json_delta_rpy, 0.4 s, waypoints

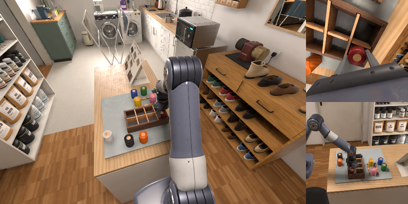R 545 -90 86, -1 -1 -100, 61 -79 0, 53. Base. Camera 20 129 749, 68 -21 -70, -29 -96 0

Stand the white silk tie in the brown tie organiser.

{"arm": {"position": {"x": 0.0, "y": 0.1, "z": -0.5}, "rotation": {"roll": 0.1, "pitch": 0.0, "yaw": 0.0}, "grip": 0.60}, "base": {"forward": 0.0, "left": 0.1, "turn_left": 0.0}}
